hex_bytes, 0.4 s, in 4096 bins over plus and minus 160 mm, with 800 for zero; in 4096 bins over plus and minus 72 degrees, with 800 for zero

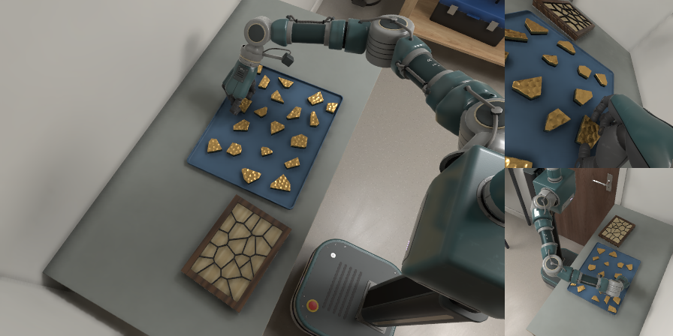R -24 890 617, 0 100 0, -56 0 -83, 23, tips 17 21 107, 17 74 108, 7 44 66, -9 40 59, -21 39 53. Base. Camera 1759, 0 91 42, 100 0 0

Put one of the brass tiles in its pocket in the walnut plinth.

8BE9086B37FF803748E8F80080080080080080080080D7D57F58157EE7FA80E7F1800800800
